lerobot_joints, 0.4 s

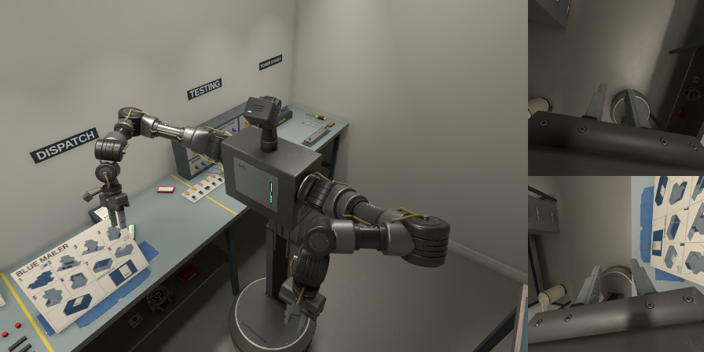R joints 119 60 -110 111 -66 13 135, 531 -349 385, 27 29 -92, 19 -95 -25, 44. L joints 141 61 -124 132 -78 10 160, 436 393 412, 28 1 -96, 4 -100 0, 30. Torso joints 916. Base. Camera 798 584 1231, -61 -50 -61, -63 78 0
{"right_j1.pos": 119.0, "right_j2.pos": 60.2, "right_j3.pos": -110.3, "right_j4.pos": 110.6, "right_j5.pos": -65.8, "right_j6.pos": 13.4, "right_j7.pos": 135.2, "right_grip.pos": 40, "left_j1.pos": 140.9, "left_j2.pos": 60.9, "left_j3.pos": -123.6, "left_j4.pos": 132.2, "left_j5.pos": -77.9, "left_j6.pos": 9.8, "left_j7.pos": 159.8, "left_grip.pos": 27, "t1.pos": 916.0, "forward.pos": 0.0, "left.pos": 0.0, "turn_left.pos": 0.0}

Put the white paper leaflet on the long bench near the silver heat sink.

{"right_j1.pos": 114.8, "right_j2.pos": 63.8, "right_j3.pos": -113.2, "right_j4.pos": 90.7, "right_j5.pos": -59.5, "right_j6.pos": 19.4, "right_j7.pos": 122.3, "right_grip.pos": 40, "left_j1.pos": 140.9, "left_j2.pos": 61.1, "left_j3.pos": -123.7, "left_j4.pos": 132.3, "left_j5.pos": -77.9, "left_j6.pos": 9.6, "left_j7.pos": 159.7, "left_grip.pos": 27, "t1.pos": 916.8, "forward.pos": -0.2, "left.pos": 0.0, "turn_left.pos": 0.0}
